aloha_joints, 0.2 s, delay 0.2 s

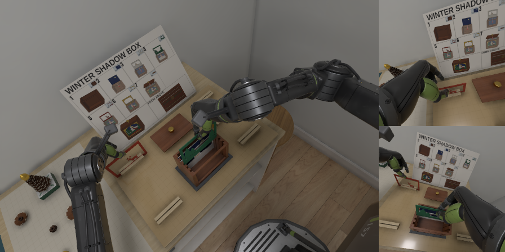R joints 70 22 -60 114 43 -99 91, 486 3 213, 4 35 -94, 98 -19 -3, 0, tips 15 38 124, 17 50 125, 7 45 62, -10 43 56, -22 42 51. L joints 61 34 -47 75 51 -66 46, 664 201 140, 6 -37 -93, -98 -17 0, 16, tips 15 -25 124, 15 -69 126, 6 -44 74, -10 -40 66, -22 -39 60. Torso joints 450. Base. Camera 229 161 728, 48 -26 -84, -66 -74 -15
[1.070, 0.591, -0.812, 1.318, 0.892, -1.147, 0.798, 0.16, 0.015, -0.025, 0.124, 0.015, -0.069, 0.126, 0.006, -0.044, 0.074, -0.010, -0.040, 0.066, -0.022, -0.039, 0.060, 1.223, 0.377, -1.055, 1.986, 0.742, -1.722, 1.584, 0.00, 0.015, 0.038, 0.124, 0.017, 0.050, 0.125, 0.007, 0.045, 0.062, -0.010, 0.043, 0.056, -0.022, 0.042, 0.051, 0.450, 0.000, 0.000, 0.000]

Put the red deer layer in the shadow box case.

[1.070, 0.591, -0.812, 1.318, 0.893, -1.147, 0.798, 0.17, 0.015, -0.025, 0.124, 0.016, -0.069, 0.125, 0.006, -0.044, 0.074, -0.010, -0.040, 0.066, -0.021, -0.039, 0.060, 1.230, 0.358, -1.075, 1.971, 0.730, -1.737, 1.582, 0.00, 0.018, 0.050, 0.120, 0.019, 0.039, 0.120, 0.007, 0.045, 0.062, -0.011, 0.042, 0.057, -0.021, 0.041, 0.051, 0.450, 0.000, 0.000, 0.000]
